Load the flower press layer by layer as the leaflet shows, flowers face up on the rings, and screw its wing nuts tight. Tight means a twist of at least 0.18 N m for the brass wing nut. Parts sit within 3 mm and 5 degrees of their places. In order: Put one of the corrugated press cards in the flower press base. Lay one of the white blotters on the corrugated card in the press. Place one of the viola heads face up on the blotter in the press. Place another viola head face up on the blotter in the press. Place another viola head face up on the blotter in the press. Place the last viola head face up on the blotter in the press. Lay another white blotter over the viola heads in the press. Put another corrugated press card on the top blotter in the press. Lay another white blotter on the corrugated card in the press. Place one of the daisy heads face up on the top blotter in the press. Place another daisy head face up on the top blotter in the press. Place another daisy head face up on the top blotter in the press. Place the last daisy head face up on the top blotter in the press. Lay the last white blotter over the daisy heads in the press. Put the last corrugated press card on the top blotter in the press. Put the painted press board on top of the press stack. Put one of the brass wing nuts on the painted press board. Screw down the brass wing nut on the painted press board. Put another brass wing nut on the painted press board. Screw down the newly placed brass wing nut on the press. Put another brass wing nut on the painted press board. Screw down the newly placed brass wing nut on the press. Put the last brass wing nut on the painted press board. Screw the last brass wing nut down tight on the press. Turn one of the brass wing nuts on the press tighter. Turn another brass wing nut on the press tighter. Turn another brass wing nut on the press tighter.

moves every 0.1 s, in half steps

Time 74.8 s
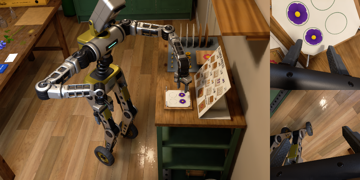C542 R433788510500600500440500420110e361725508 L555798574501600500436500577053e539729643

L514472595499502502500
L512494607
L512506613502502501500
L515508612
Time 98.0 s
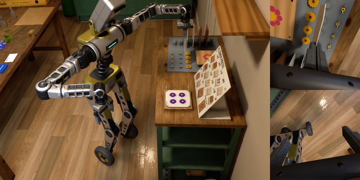C542 R433788511500600500440500420110e361725508 L573760668506600500401506513000e518723715

L476500393495500472500
L470504393495500469500
L466504395495500469500
L465506396495500469500e530494465
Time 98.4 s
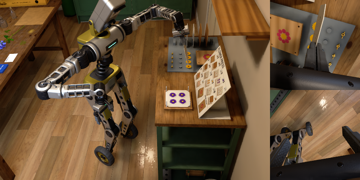C542 R433788511500600500440500420110e361725508 L567760645528596497405528513000e522723711

L460510398495498469500e536494454
L459514400495498469500e542498441
L459516400495500469500e548502422
L459514400495500469500
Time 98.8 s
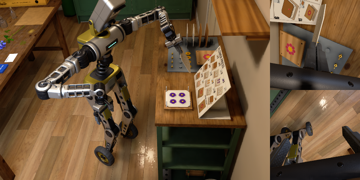C542 R433788511500600500440500420110e361725508 L559763623550587495414550511000e532723698

L455516402495498469500
L454520403496498471500
L454522403496500471500
L455524404496500471500e517514360
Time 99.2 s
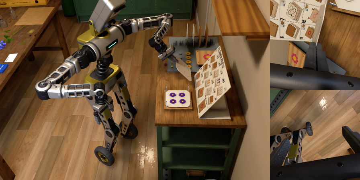C542 R433788511500600500440500420110e361725508 L549767602568573493428569508000e541726672

L452526405496500471500e502498352
L452526405495500469500e486482346
L452526405495500469500e468474347
L452528405496500471500e446472344
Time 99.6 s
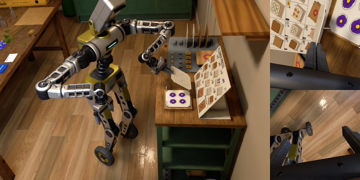C542 R433788511500600500440500420110e361726508 L539773581583555491446584506000e538724639

L453528410498500472500e430476354
L461532428497500479500e433488388
L473538451497500485500e449508428
L488524474e471512463
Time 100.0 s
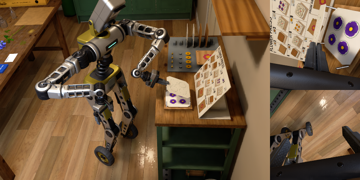C542 R433788511500600500440500420110e361726508 L531780565592539491461592504000e525722614

Re500496500
hold
hold
hold
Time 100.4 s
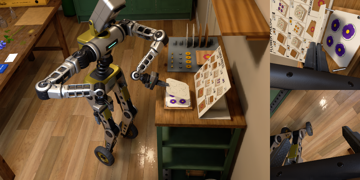C542 R433788511500600500440500420110e361725508 L531781564592538491462592504000e524723613

hold
L502524501
L502546501
L503552500
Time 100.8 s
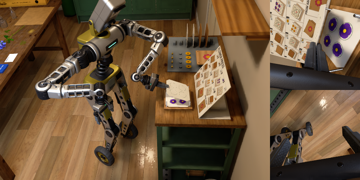C542 R433788511500600500440500420110e361725508 L531784564592538491462592504000e524726612

L506546500e492526494
L507534498e494518495
L506522500e497512497
L503512500e498506499
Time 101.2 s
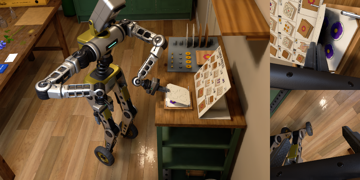C542 R433788511500600500440500420110e361725508 L532794564592538491462592504000e523730611

hold
hold
hold
L500500500500500500540
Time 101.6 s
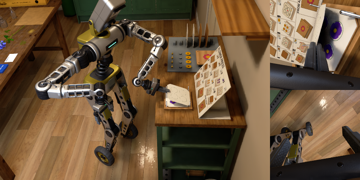C542 R433788511500600500440500420110e361725508 L533794564592538491462592504000e523730611

L500500500500500500540
L500500500500500500540
L500500500500500500540
L500500500500500500540
